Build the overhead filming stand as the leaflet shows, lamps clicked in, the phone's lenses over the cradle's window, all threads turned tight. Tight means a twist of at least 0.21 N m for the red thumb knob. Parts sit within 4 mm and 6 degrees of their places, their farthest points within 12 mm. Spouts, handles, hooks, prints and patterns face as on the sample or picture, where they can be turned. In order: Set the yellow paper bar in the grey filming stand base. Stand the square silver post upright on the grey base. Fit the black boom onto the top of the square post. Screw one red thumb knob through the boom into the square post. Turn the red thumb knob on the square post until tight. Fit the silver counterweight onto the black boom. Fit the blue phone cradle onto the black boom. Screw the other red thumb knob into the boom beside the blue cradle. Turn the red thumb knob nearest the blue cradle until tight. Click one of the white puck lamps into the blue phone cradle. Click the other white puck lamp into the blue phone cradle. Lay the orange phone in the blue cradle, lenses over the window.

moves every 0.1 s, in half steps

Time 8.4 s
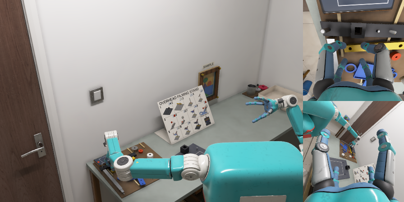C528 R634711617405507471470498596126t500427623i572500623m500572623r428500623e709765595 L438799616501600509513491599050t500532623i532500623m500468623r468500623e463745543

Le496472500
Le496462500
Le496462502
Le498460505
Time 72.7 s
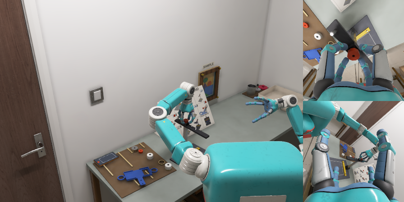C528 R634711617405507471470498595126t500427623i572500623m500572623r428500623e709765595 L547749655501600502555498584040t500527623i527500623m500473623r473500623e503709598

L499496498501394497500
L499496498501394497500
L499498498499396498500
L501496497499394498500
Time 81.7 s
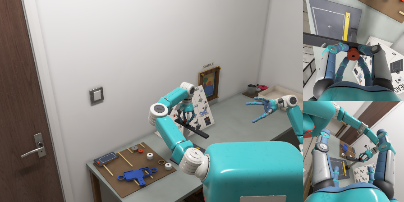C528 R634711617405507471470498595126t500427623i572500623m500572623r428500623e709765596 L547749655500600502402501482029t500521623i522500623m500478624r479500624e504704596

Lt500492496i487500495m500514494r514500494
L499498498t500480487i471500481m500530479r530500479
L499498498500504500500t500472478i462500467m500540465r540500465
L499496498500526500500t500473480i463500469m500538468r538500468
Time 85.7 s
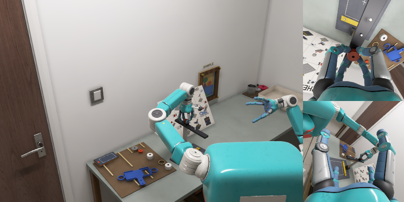C528 R634711617405507471470498595126t500427623i572500623m500572623r428500623e709765595 L546750656501600503533502406023t500518621i518500622m500482622r482500622e503713598

L503492497498496501500t500502500i502500500m500498500r499500500
L503490497t500503500i502500500m500498500r498500500
L501484497502500499500t500503500i503500500m500497500r497500499
L501470497t500513501i513500500m500487500r486500499
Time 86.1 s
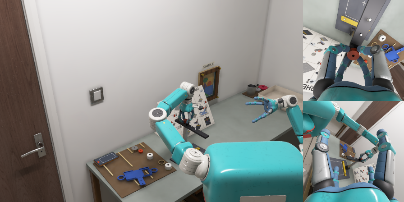C528 R634711617405507471470498595126t500427623i572500623m500572623r428500623e709765595 L547748655501600502535502406030t500521622i521500623m500478623r479500623e503712598

L498458496504498498500t500517501i518500500m500482500r480500499
L489460496513492499500t500515501r484500500
L478470495522484499500
L464482492526480499500i504500500
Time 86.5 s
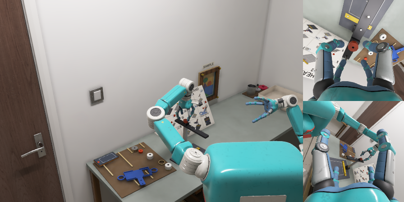C528 R634711617405507471470498595126t500427623i572500623m500572623r428500623e709765595 L544741655501599511541510409063t500538623i538500623m500462623r462500623e500708595

L455492492528478498500
L446502492525478497500t500501500
L436510494523476496500
L426524497520472495500
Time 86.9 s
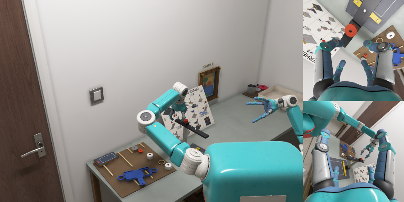C528 R634711617405507471470498595126t500427623i572500623m500572623r428500623e709765595 L532741654499595530556526421066t500539623i539500623m500460623r461500623e487709586

L418536498515468495500
L416546503509468496500e461512458
L418552509506468495500
L419556511504468494500
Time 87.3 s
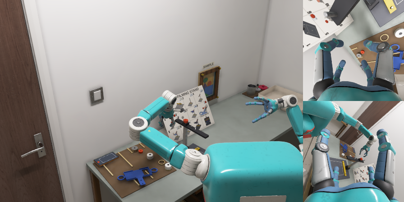C528 R634711617405507471470498595126t500427623i572500623m500572623r428500623e709765596 L514751656494593537574529440066t500539623i539500623m500460623r461500623e478713576

L420558512504468494500
L423558513504468494500
L424560513504470494500
L424562513504470494500
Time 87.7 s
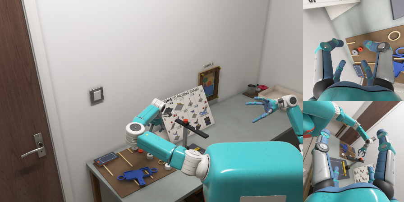C528 R634711617405507471470498595126t500427623i572500623m500572623r428500623e709765596 L497765659490592537588526460066t500540623i539500623m500460623r461500623e474718572

L424562513502468495500
L426562512500466496500
L429564513498466495500
L431564512496468495500
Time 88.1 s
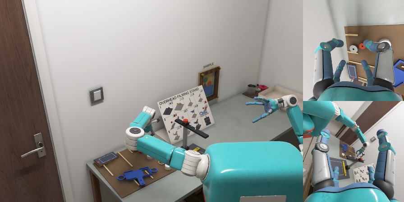C528 R634711617405507471470498596126t500427623i572500623m500572623r428500623e709765596 L480780662485593534596522484066t500540623i539500623m500460623r461500623e474725573

L439564510492468497500
L449560508490470498500
L459552508490472498500
L473542504494478501500
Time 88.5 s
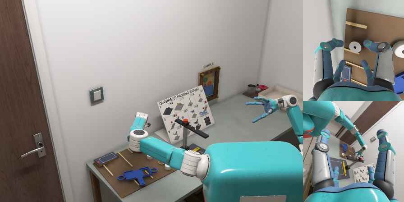C528 R634711617405507471470498596126t500427623i572500623m500572623r428500623e709765596 L469792664481595524598519503066t500540623i539500623m500460623r461500623e479732580

L486530502496484502500
L494514501
L499502498
L499496498500500500500
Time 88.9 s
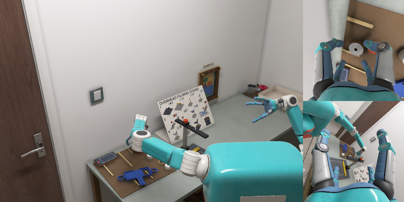C528 R634711617405507471470498596126t500427623i572500623m500572623r428500623e709765596 L466798665479596520597519512066t500540623i539500623m500460623r461500623e481735583

hold
L502496499
L501500497t500496500i496500500m500504500r504500500
L499510498t500495500m500505500
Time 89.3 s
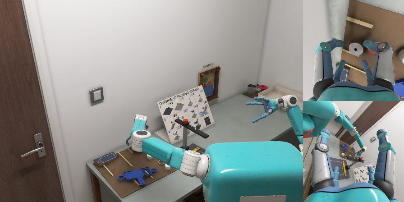C528 R634711617405507471470498595126t500427623i572500623m500572623r428500623e709765596 L466799665479596519597519512065t500539623i539500623m500461623r461500623e481735583

L499522498t500495500i495500500m500505500r504500500
L500528500t500495500i496500500m500505500r504500500
L502526499498500501500t500495500i496500500m500505500r504500500
L501518497t500495500i496500500m500505500r504500500
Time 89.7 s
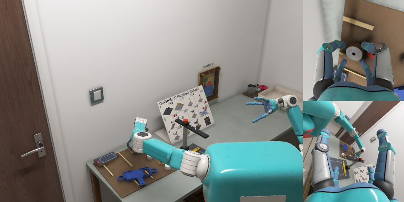C528 R634711617405507471470498595126t500427623i572500623m500572623r428500623e709765596 L466804665479596519597519512052t500532623i533500623m500467623r466500623e483738584

L499510498t500495500i496500500m500505500r504500500
Lt500495500i496500500m500505500r504500500
Lt500495500i496500500m500505500r504500500
Lt500495500i496500500m500505500r504500500
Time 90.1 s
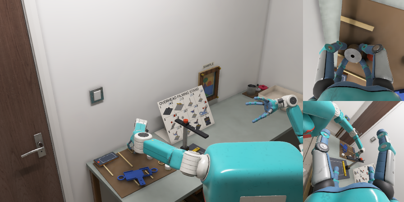C528 R634711617405507471470498595126t500427623i572500623m500572623r428500623e709765596 L466806665479596519597519512041t500526623i529500623m500472623r471500623e483739584

Lt500499500i496500500m500505500r504500500
Lt500501500i496500501m500500499r504500501
Li496500500m500500499r504500500
Lt500492497i491500497m500511496r508500497
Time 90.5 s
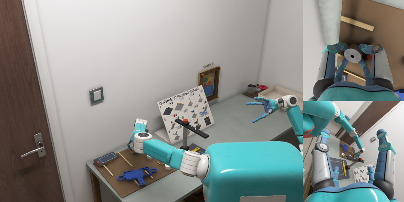C528 R634711617405507471470498595126t500427623i572500623m500572623r428500623e709765596 L466806665479596519597519512040t500526623i526500624m500473623r474500623e483739584

Lt500478490i472500485m500531485r528500485
Lt500468479i458500468m500544468r541500469
Lt500466476i456500463m500545462r543500464
L501494497i457500464m500544463
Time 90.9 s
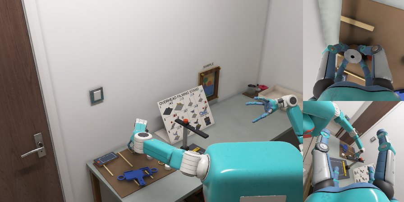C528 R634711617405507471470498595126t500427623i572500623m500572623r428500623e709765596 L466806665479596519597519512033t500522622i523500622m500476622r476500622e483739584

L501476497503500501500i458500465r542500465
L504452498504500500500t500468477
L517430499511504499500
L534418498518506496500
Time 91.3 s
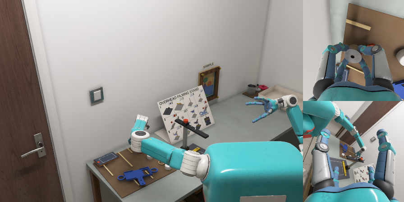C528 R634711617405507471470498595126t500427623i572500623m500572623r428500623e709765596 L468798665479595523598519511033t500522622i523500622m500476622r476500622e480734581

L550414499520506495500
L559416499517506494500
L566418501513506494500
L566422501508506494500
